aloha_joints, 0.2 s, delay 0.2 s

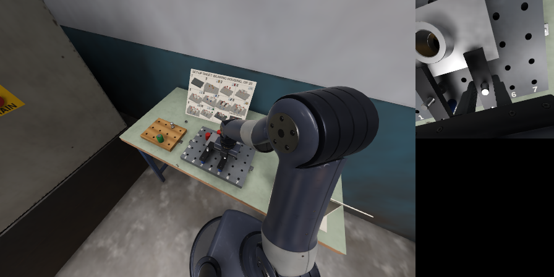R joints -42 34 99 0 47 42, 360 275 81, 0 0 -100, 0 -100 0, 30. Torso joints 530. Base. Head 28 52. Camera 7 189 698, 54 28 -79, 46 -89 0
[-0.740, 0.589, 1.727, 0.001, 0.819, 0.740, 0.27, 0.530, 0.000, 0.000, 0.000, 0.482, 0.914]

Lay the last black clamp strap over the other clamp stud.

[-0.741, 0.587, 1.733, -0.002, 0.807, 0.743, 0.40, 0.530, 0.000, 0.000, 0.000, 0.479, 0.914]
